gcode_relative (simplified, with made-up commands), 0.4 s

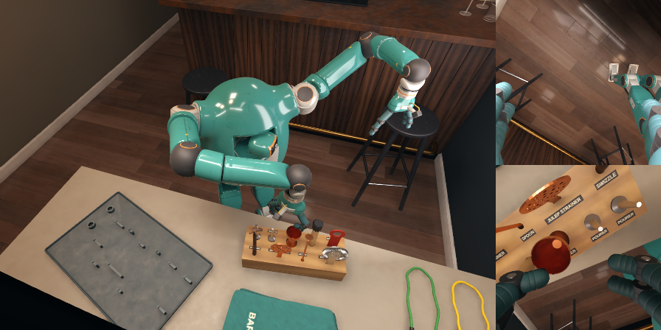R 443 1 195, -4 -2 -100, -84 -54 4, 54, tips 0 -36 133, 12 35 135, -12 35 135. L 259 479 309, 0 0 -100, 0 -100 0, 126, tips 0 75 145, 12 -74 147, -12 -74 147. Base. Camera 876 -268 1048, -62 20 -76, 31 95 -1

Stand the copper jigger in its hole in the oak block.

T1 G91 G1 X-36.3 Y-25.1 Z56.2 A0.0 B0.0 C0.0 S53.8
